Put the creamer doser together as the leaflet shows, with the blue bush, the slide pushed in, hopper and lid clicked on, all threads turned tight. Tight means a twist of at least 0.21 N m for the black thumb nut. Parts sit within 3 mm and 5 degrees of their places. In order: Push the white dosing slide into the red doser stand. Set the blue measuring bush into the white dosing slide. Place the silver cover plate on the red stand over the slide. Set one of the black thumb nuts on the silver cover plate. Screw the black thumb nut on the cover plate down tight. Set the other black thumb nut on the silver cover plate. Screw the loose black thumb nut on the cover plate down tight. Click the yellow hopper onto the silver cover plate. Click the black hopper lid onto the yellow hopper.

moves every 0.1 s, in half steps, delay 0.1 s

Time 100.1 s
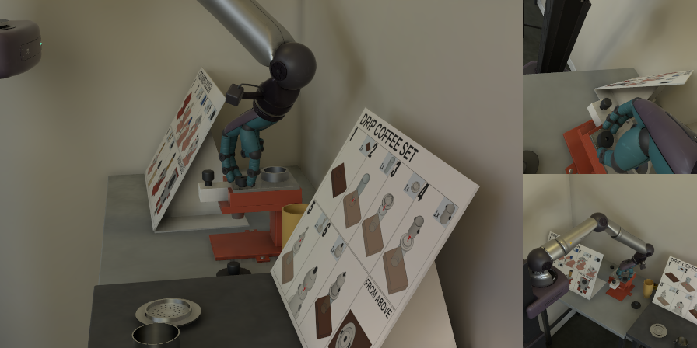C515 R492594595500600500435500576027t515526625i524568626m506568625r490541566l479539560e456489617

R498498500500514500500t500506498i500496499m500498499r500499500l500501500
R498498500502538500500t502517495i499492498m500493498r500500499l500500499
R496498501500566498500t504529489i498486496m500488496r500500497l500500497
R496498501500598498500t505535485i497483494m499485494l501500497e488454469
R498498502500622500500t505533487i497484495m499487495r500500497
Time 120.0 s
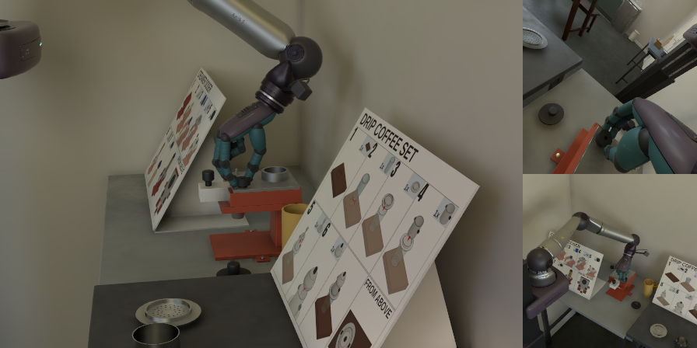C515 R491594595499600501403499477014t506532623i524562625m507559624r490543556l478542551e454501647

R501496492500480498500t502495500i500505500m500504500
R501498492500458498500t507492501i500508500m500508500r500500503l501498502
R499498496500432498500t510494501i500504500m500508500r500499504l500499503
R498500498500402500500m500506501r500498507l501498506
R498498500498380500500t504500501i499499500m500501501r500499504e452472604
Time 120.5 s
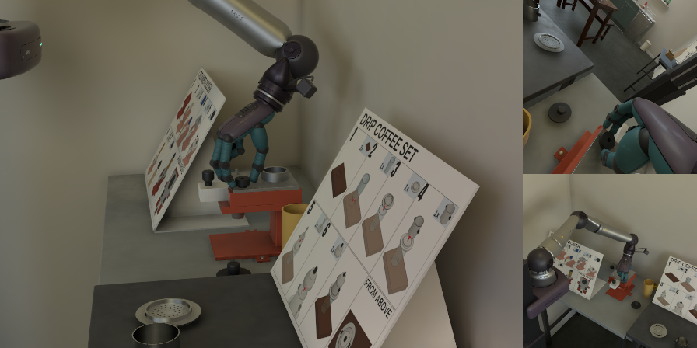C515 R492594593500600501409501459031t511523623i524570625m507569624r490542558l478540553e453499652

R498498500498366500500r500501503l500500503
R498496500498362500500t500502501r500500502l500500502
R496496501498372500500r500500502
R496498501498390500500t500501500
R496498503498426500500r500499501l500500501
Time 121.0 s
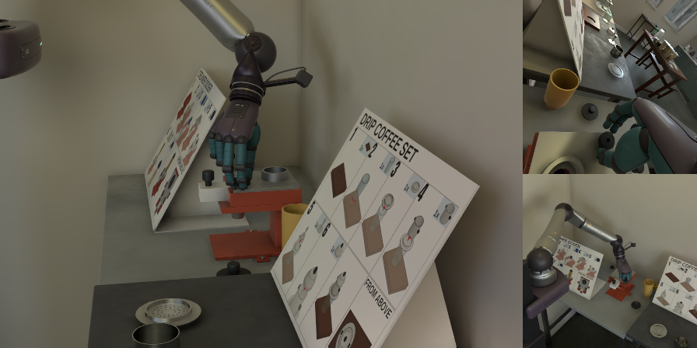C515 R492594594500600501473501404031t515524625i523569625m507570625r490541564l478539558e443490669

Rr500499501
hold
Rr500500501
hold
hold
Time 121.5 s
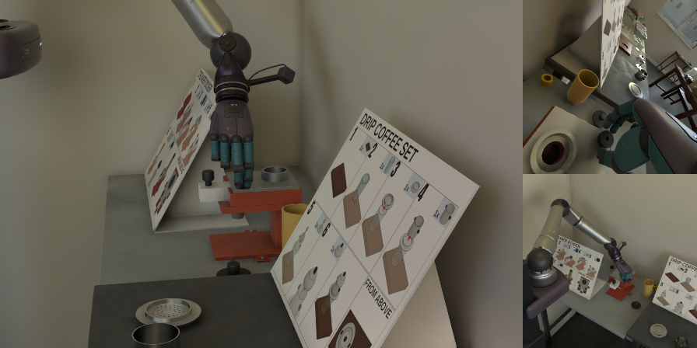C515 R492594594500600500505500400030t515524624i523569625m507570625r490540566l478539559e441485671

Rt500505500i500495500m500495500
hold
R500498498500502500500t500505500i500495500m500495500
R500498498500504500500t500499500i500495500m500495500
R500498498500508500500i500499500m500498500
R498500498500516500500t501515496i499494498m499495498r500500499l501500499
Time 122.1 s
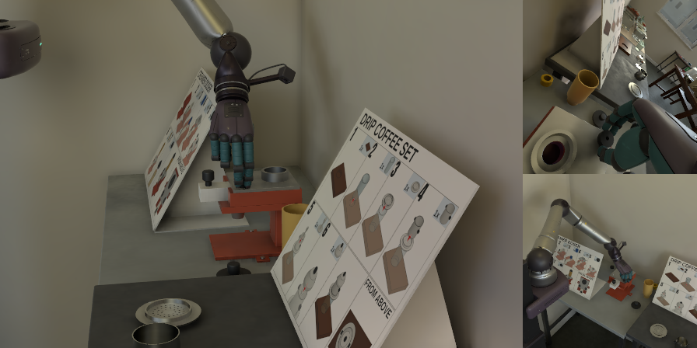C515 R492594594500600500504500400023t515527625i524565626m507564626r490541566l478539559e441486671

R498500500500532498500t503529490i498488496m499489495r500500497l501500497
R498500498500554500500t505538484i498483494m499484492
R497498496502578500500i498483494r500500497
R497498496502594500500i497482493m499482491r500500497l500500498
R495498497500596500500t510535485i496484494l500500498
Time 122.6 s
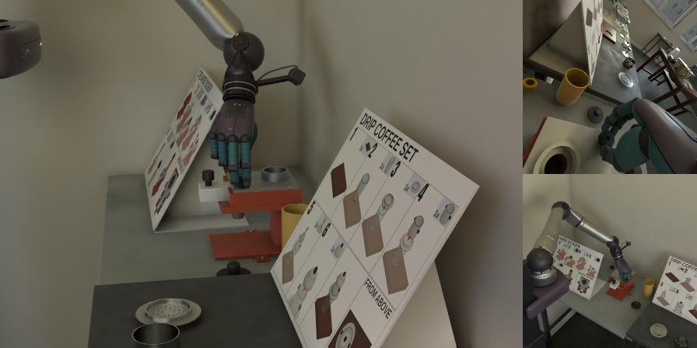C515 R492594594500600500478500402018t510530624i525562625m506564625r490540563l479540557e442490671

R496498499500584500500t514535485r500500497l501501498
R496498499500558502500t516535485m500483492r500500497l501501498
hold
Rt520534485i496484493r500501497l500500498
Rt522534485
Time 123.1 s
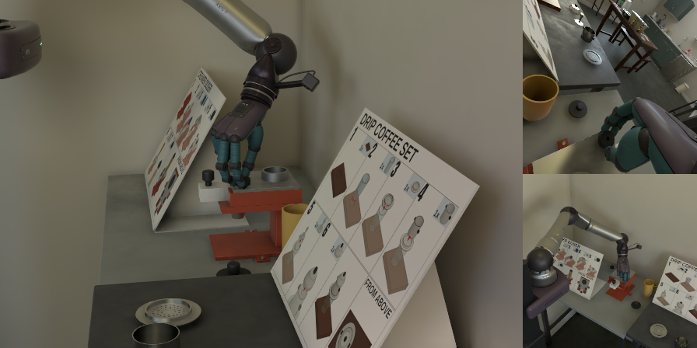C515 R492594594500600499433499425016t504532623i525561625m506563625r490540559l479541553e448496663

hold
Rt523535484m499482492r499501499l500501499
Rt512519494i498491497m499491496r500501500
Rt497501500i500499500m500499500r500500501l500500501
R498498498t497499499i500502500m499502500r500499501l500499501
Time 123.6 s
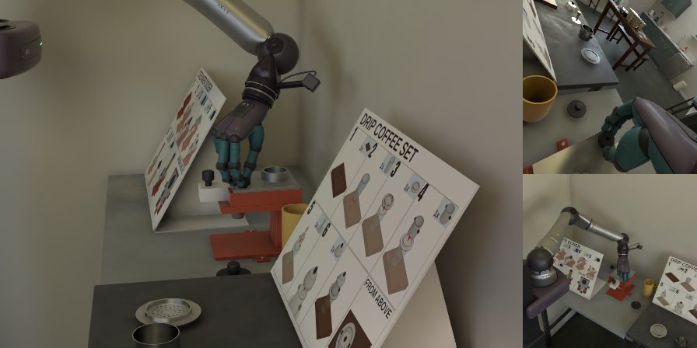C515 R492594594500600500432500426018t507530623i524562625m507564625r490542557l478541551e448497662

Rt498497500i500504500m500503500
Rt503490500i500511500m500510500r500500502l500500501
Rt507490501i500512500m500509500r500498503l500500503
R500486498502496500500t508494501i499507500m500505500r500499506l500499503
R501462496502492500500t506499500i499501500l500500502
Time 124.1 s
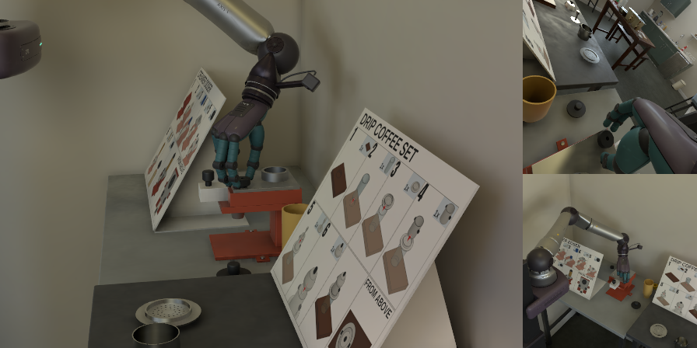C515 R492594594499600500432500427039t509520624i525574625m507574625r490540560l478540554e448497662

R510436497506476503500t504501500l500500502e491460509
R520416499511450509500r500500502
R532416514516426512500r500500502l500500502
R541426535516412512500t501500500
R548448554514404510500r500501501l501500502
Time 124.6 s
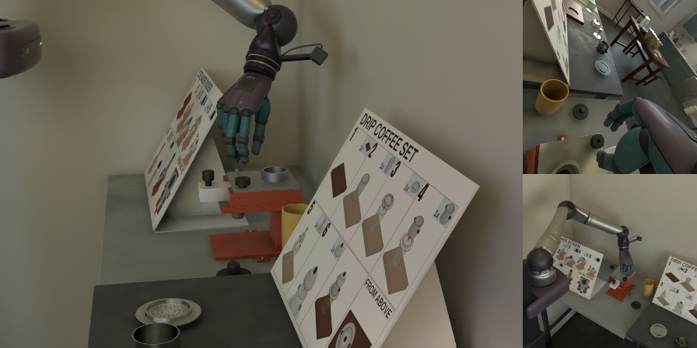C515 R496581595494600506456503410038t514520624i524573625m507573625r490540565l478540557e446487664

R550472570513402508500l501499502
R549494574513400506500
R547510574513400504500
R540522571512400502500
R536528570514402500500
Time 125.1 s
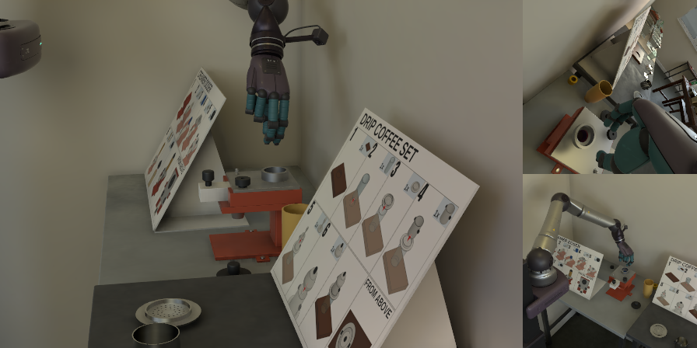C515 R505577609483598508523511403038t515520624i524573625m507573625r490540566l479539559e440475668

R532532568514402500500
R528536569514402498500
R526538567514400496500
R524542567514400496500
R521544566513400494500
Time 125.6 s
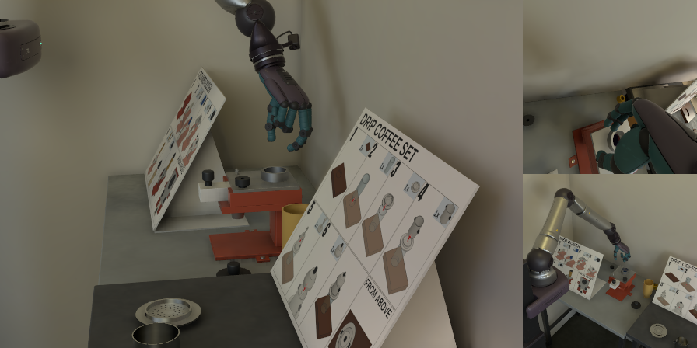C515 R511585623479598503579519442038t515520624i524573625m507573625r490540566l479539559e440466660

R522548568513402492500
R522550568513402490500
R522554568513402490500
R524560567510400488500
R525566565510400484500
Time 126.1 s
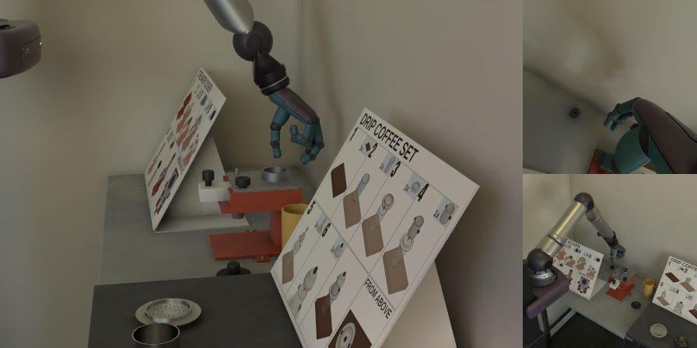C515 R516596637482598496598518508038t515520624i524573625m507573625r490540566l479539559e448465634

R531572560509402481500
R536578554509406475500
R538578539507422475500
R531574522505442477500
R521560509504466483500
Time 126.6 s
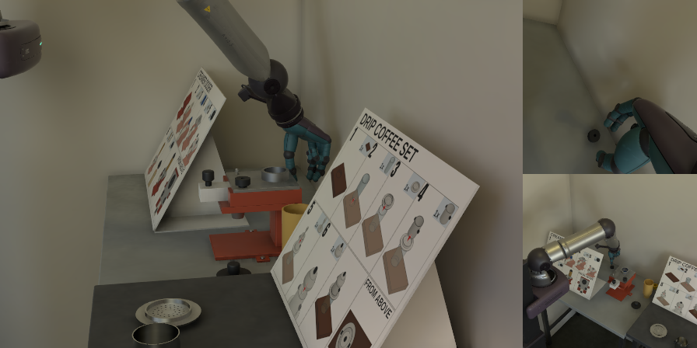C515 R523611649499600494574505567038t515520624i524573625m507573625r490540566l479539559e454490602

R510538501
hold
hold
hold
hold
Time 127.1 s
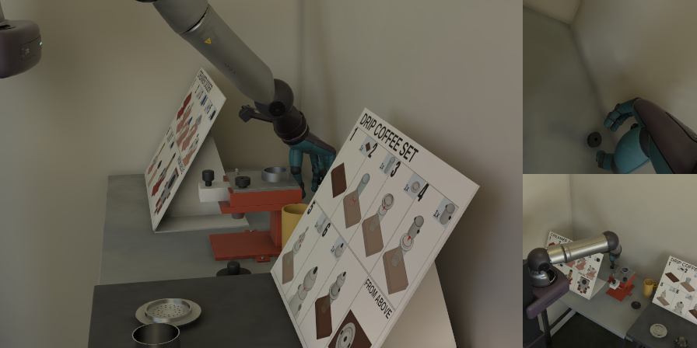C515 R526617650505600495567500575038t515520624i524573625m507573625r490540566l479539559e453505595

R498500500
hold
R498498502500498500500
hold
R498498502
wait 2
R498518502
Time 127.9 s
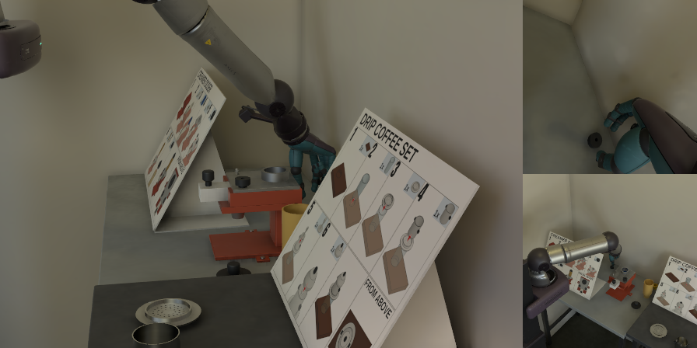C515 R526617650505600495566500575038t515520624i524573625m507573625r490540566l479539559e453505595

R498538502
R499552504
R499552504
R498538502
hold
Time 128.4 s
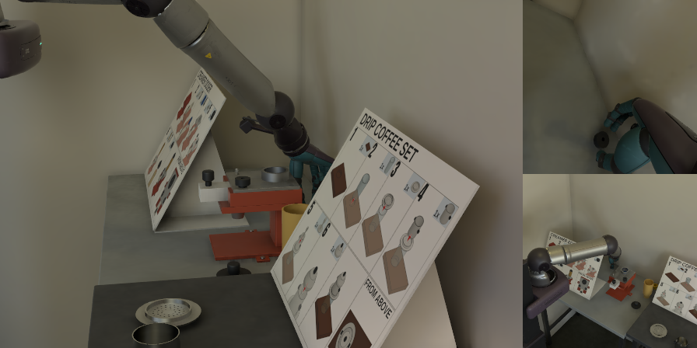C515 R526624651505600495566500575038t515520624i524573625m507573625r490540566l479539559e453512596

hold
R500500500
hold
hold
Rt500504500i500496500m500495500
R498496500
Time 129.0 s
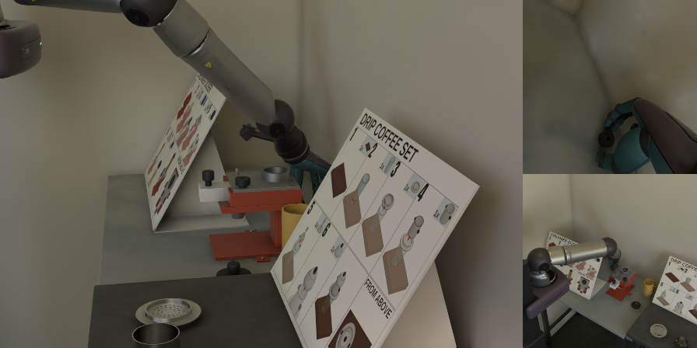C515 R526627651505600495566500575038t515520624i524573625m507573625r490540566l479539559e453515596

Rt500504500i500496500m500495500
Rt500504500i500496500m500495500
Ri500496500m500495500
Rt500504500i500496500m500495500
Rt500504500i500496500m500495500
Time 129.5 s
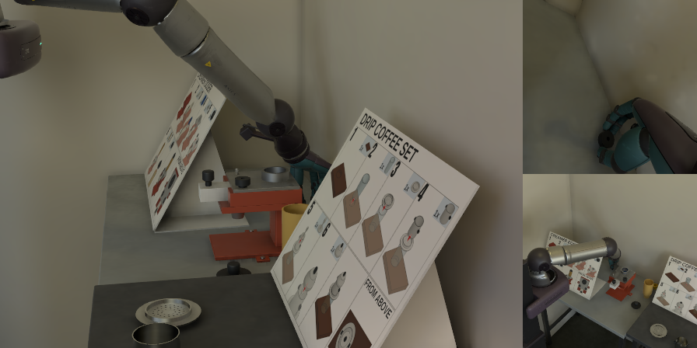C515 R526627651505600495566500575025t515526624i524567625m507565625r490540566l479539559e453515596

Rt500499500i500496500m500500499
Ri500496500m500501499
Rt501509498i499498499m499495498
Rt502523493i499493497m499488496r500500497l500500498
Rt502524493i499492497l501500497
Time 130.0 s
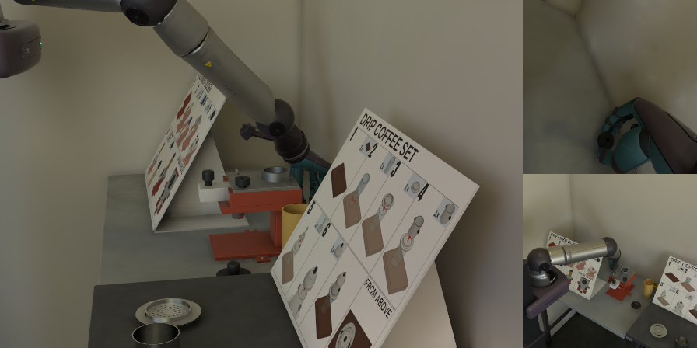C515 R526627651505600495566500575023t515525624i524563625m506564625r490540566l479539559e453515596

R497488494t502524492i498490497m500488495r500500497
R492466487498498502500t502525492i498489497m500487495r500500497l501501497
R481442468495488509500r500500497
R466422442491474519500i498488496m499486494r500500497l500500498
R455402425492456527500r500500497l500500498
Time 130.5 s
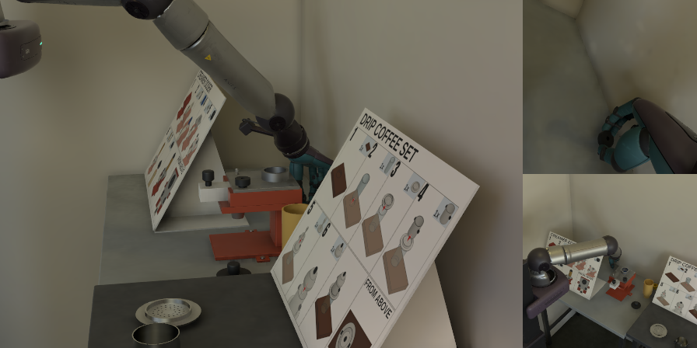C515 R525623650504600494565502576019t516529624i524563625m507563625r490540561l479540555e453510595

R455378425496438531500t502528489i498487495m499484493l500500498
R454366434504424528500t502531487i498485494m499483492r500501497l500501498
R451364440513416518500t503534485i498484494m499482491l500501498
R435382440519412505500
R416406435525412490500r499501499l500501499
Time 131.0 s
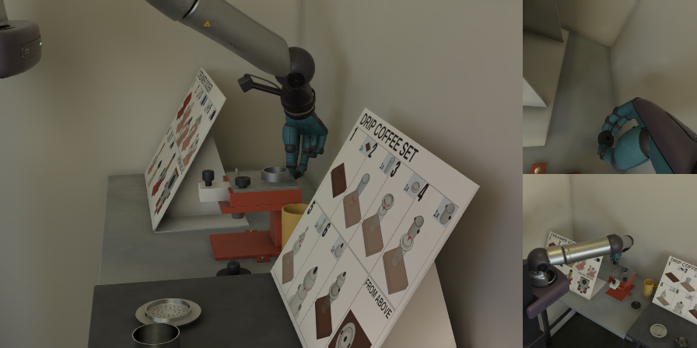C515 R516600636490599491528512595018t516529624i524562625m506563625r491541557l479541552e448501582

R395436426524416481500
R379460416519422475500
R381482418511434478500m499481491r500502499e419486408
R401502429504452487500e434494432
R433512451501472494500
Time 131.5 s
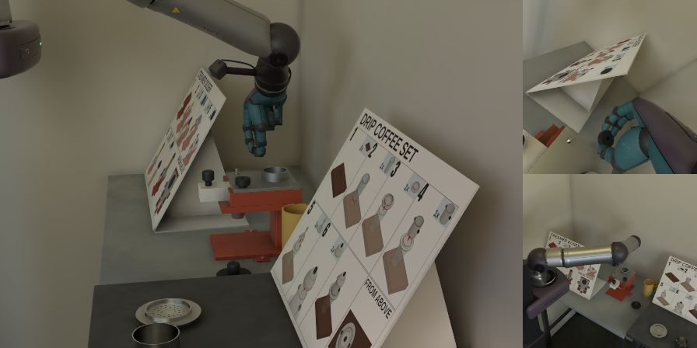C515 R497587621504600502472500596018t516530624i525562625m505563625r490542556l478542551e434496564

R462510475500486500500
Rt501531487m503480490
Rt499523491i497490496m503482491
Rt497520493i497492497m502484492
Rt498522492
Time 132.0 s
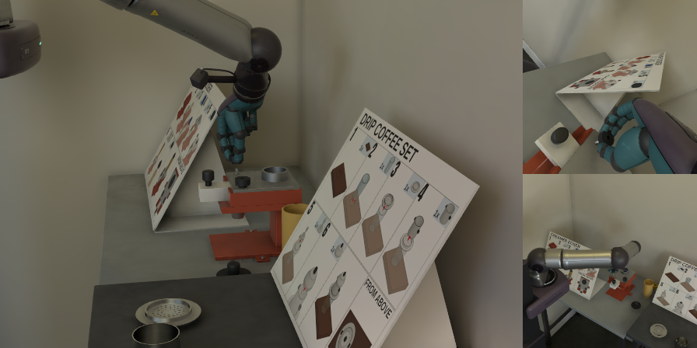C515 R488589615506600503460500592017t517530624i525560624m506564626r490543556l478542551e428496558

R498500500t499523492
R500506498t500525491
R502510498
R502514498t502526490
R500514500500502498500t503527490i498491497m499483492
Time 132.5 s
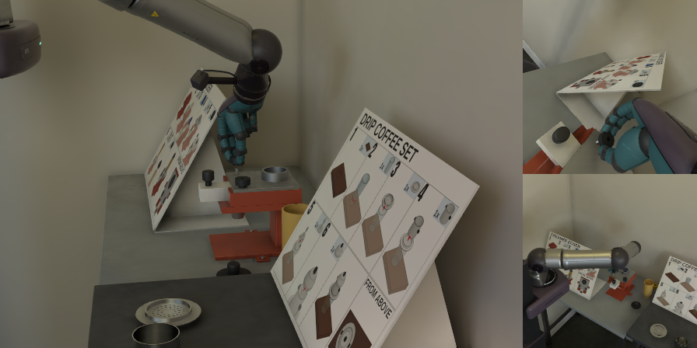C515 R489590615506600503460500592018t514529624i523560624m507563625r490543556l478542551e429497559

R498514500500512498500
R498514500500530498500
R496514501500562500500t503529489i498489496m499482491
R496514501500590500500t504533486i498487495m498481490
R496512499500608500500t505535485m498480490
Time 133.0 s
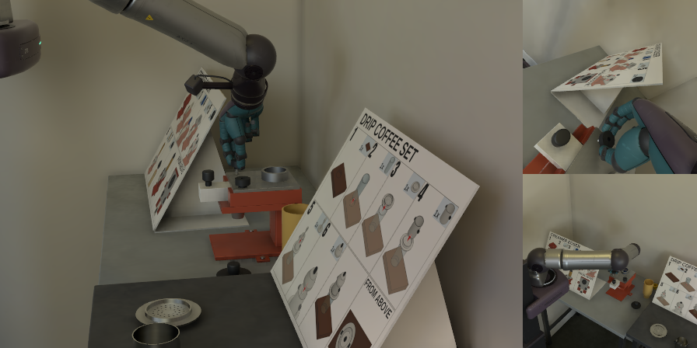C515 R489592615507600502474500597019t513528624i524561624m507563625r490543556l478542551e427497557

R496510499500608500500t507535485
R496510499502580500500
R496510499502546500500
hold
hold
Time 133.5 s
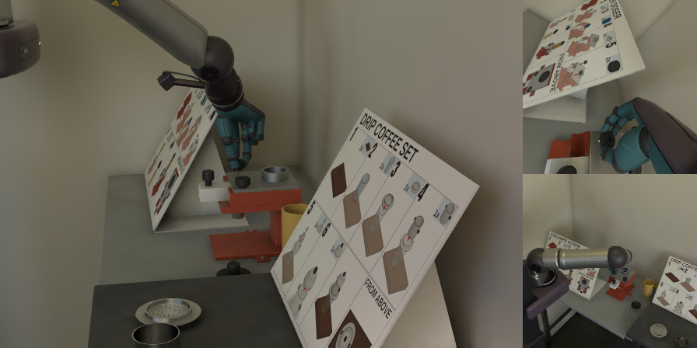C515 R489592615507600498534500594018t512529624i524560624m505563625r490543556l478542551e420486553

Rt508534486
hold
R496504501
R494496501
R494492501
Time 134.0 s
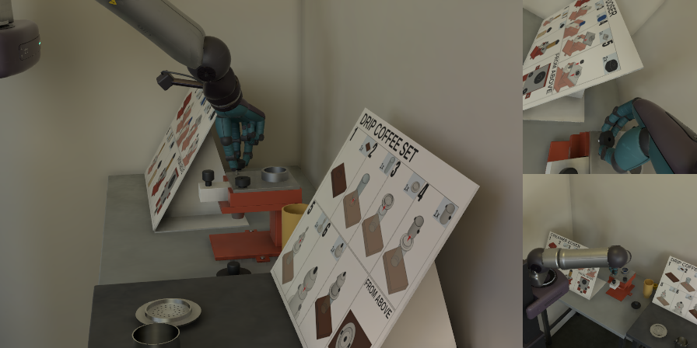C515 R489592615507600498537499593018t514529624i524561624m505562625r490543556l478542551e420486553

R494492501
Rt503534485i497485495
hold
hold
hold
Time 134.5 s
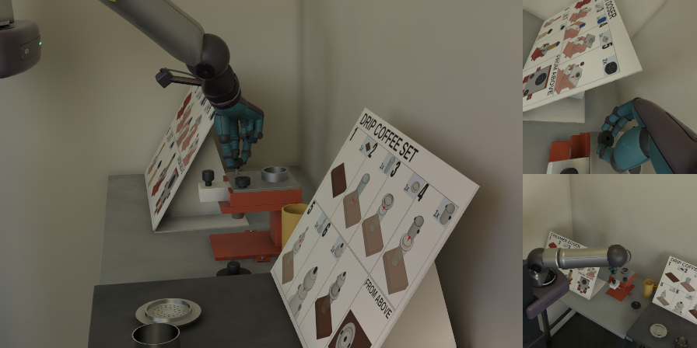C515 R488591615507600498537499593018t518529624i524562625m505561624r490543556l478542551e419485553

R502500502t500534486
R502502502
R502502502
hold
hold
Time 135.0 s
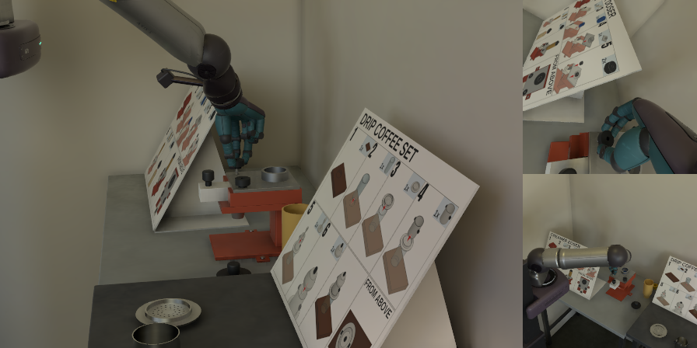C515 R489591615507600498537499593018t517529624i524562625m505561625r490543556l478542551e420485553

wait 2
R496500503
R496502503t500534485
hold
R498502502
R498502502
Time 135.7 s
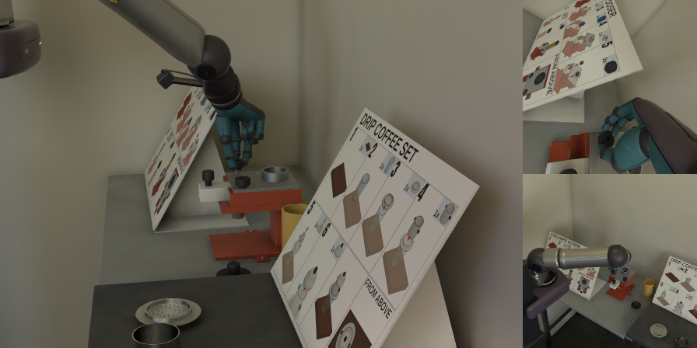C515 R489592615507600498537499593018t516529624i524562625m505562625r490543556l478542551e420485553

hold
R498502502
R500504500
hold
R498506500
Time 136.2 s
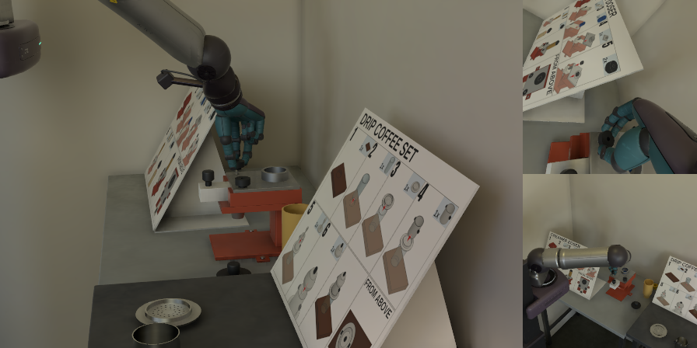C515 R489592615507600498537500593018t516529624i524562625m505562625r490543556l478542551e420485553

R498506500500502500500
R498506500500512500500t500534485
R498506500500526500500
R500504502498554500500
R500504502498576500500
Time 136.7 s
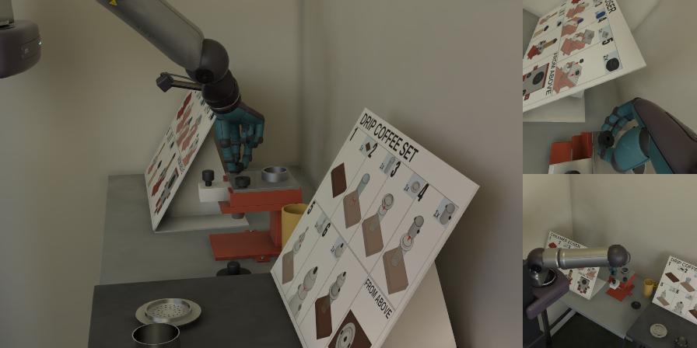C515 R489593615506600498542500591018t515529624i524561625m505562625r490543556l478542551e420485554

R502502500498566498500
R502502498500542498500
hold
hold
hold
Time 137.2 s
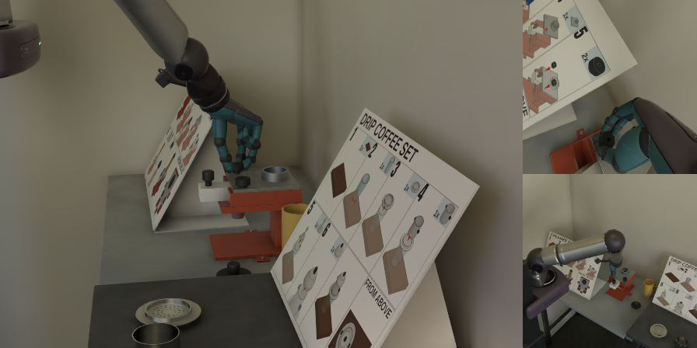C515 R489593616505600495571500571018t513528624i524560625m505562625r490543556l478542551e425473562

hold
R502502498500526500500
R502502500500552500500t504535485
R502502500500584500500
R502502500498604500500
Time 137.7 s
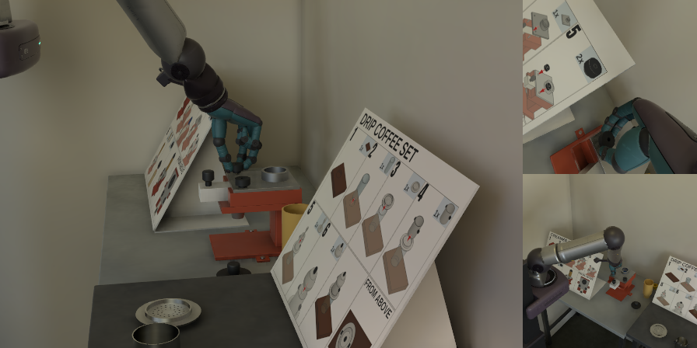C515 R489593616504600495579500562018t513528624i524560625m505562625r490543556l478542551e428470567

R504502497498618500500e576442679
R503502495496622501500
R501502494496612501500t506535485i497488495
R499502494496596501500e536490628
R499502496498564498500
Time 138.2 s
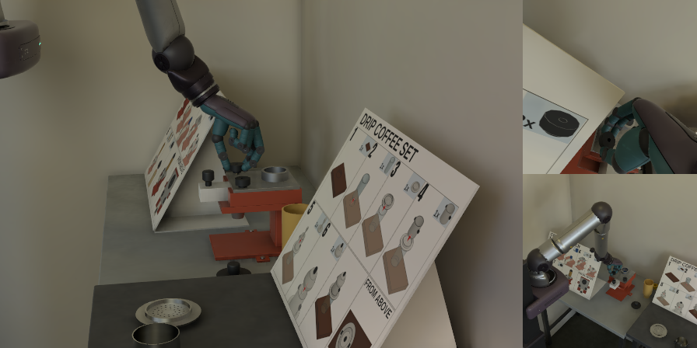C515 R489593616499600494600501491018t512527624i524559624m505561624r490543556l478542551e441458599

R497502496498536500500
hold
hold
Rt506536485
hold
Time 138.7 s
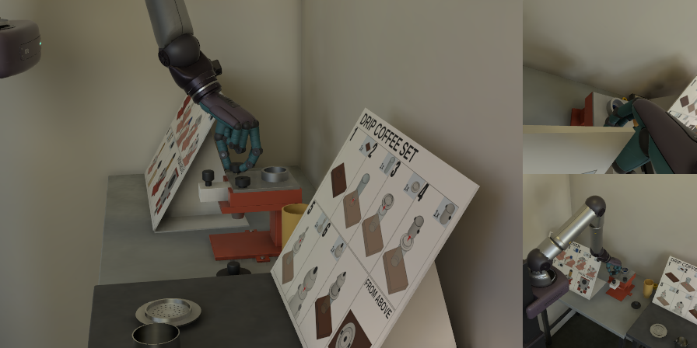C515 R489593616497600494593500463018t513528624i523560624m505561624r490543556l478542551e443458609

R495500497504496497500t503519495i499493498m500490496
R494498497511492494500t499500500i500499500m500499500
R494496497514474496500t499498500i500502500m500502500
R494498499512448498500t499496500i500504500m500504500
R494498499506418499500t499496500i500506500m500506500r500499502l500499501
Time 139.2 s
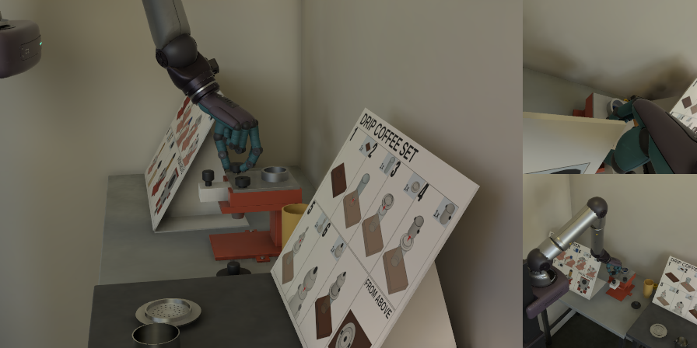C515 R489593615499600497595500468022t514526624i524562625m505563625r490543556l478542551e442458604

R494498501504392499500t500497500i500507500m501507500r500496503l501497503
R496498501502372500500t501500500i500504500m501504500r500499505l500498505
R496498499502362500500r500499504l500499503
R495498493500356498500r500501505l500500502e395634297
R498496486499356496500t501501500r500499505l501500502e403666326
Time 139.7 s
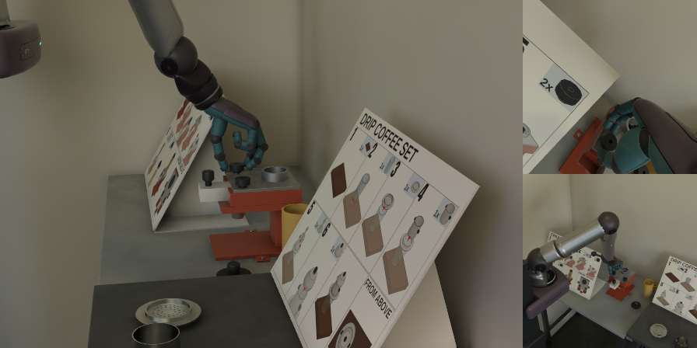C515 R489593617498600501592501539032t514523624i524569625m506570625r490541560l478539555e432464576

R500494484501356496500e433670380
R502494486502356498500r500500502l500500502
R501496490502354500500t500501500r500500501l500500502
R499496494502354500500
R496498499502354502500l500500502
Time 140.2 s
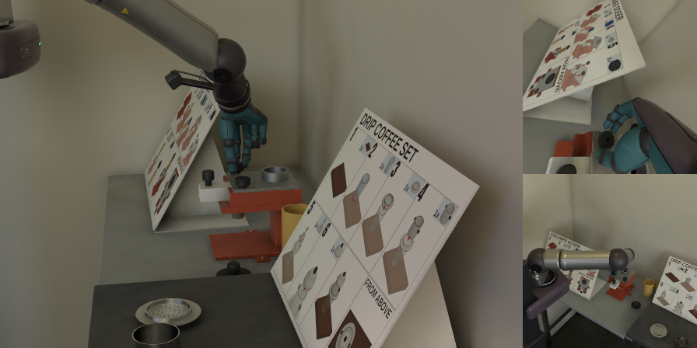C515 R489593615500600499517501599031t515524624i524569625m506570625r490540566l478539558e423493554

R496496501502354502500
R496498501502360502500
R498496502500376502500e577522588
R498496500500404502500
R498496500500440502500
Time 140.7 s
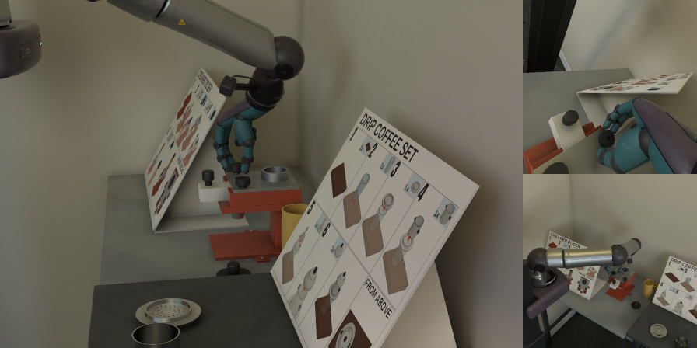C515 R489593615501600500428501569031t515524624i524569625m506570625r490540566l478539560e438502568

hold
R498498500
hold
hold
R498498502498502500500t500505500i500497500m500496500
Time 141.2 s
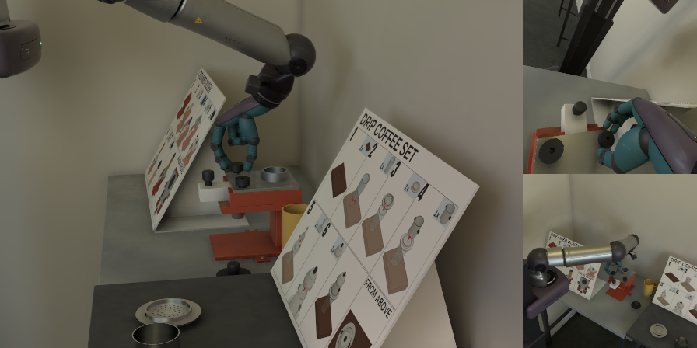C515 R489593615500600501412500548031t515524624i524569625m506570625r490540566l478539560e442503574

R498498502498504500500
R498498502500508500500i500497500
R496498501500514500500t500503499i500501500m501500500
R496498501500536500500t501514496i499495499m500495498r500500498l501500498
R496498501500564500500t503527490i498489497m499489496r500500497
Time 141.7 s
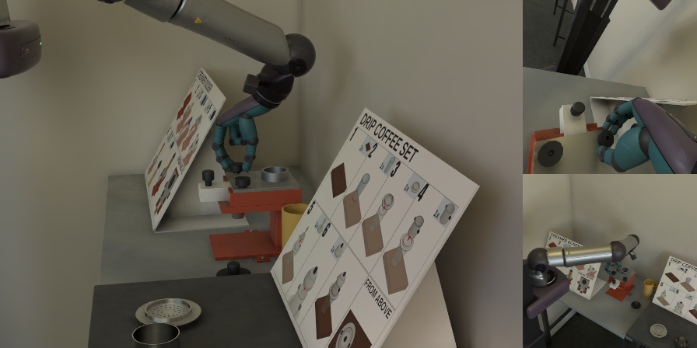C515 R489593615500600500415500553024t515527624i524567625m507566625r490540566l478539560e442503573

R496498501500598500500t504535485i498484495m499485494l501500497
R496498501502622500500i498486495r500500497l501500497e423490414
R496498503502638500500i498485495m500486494r500500497
R496498503502644500500t505530488i498487496m500487495r500500497l500500498
R497498505502646500500t505527490i498489497m499489496r500500497l500500498
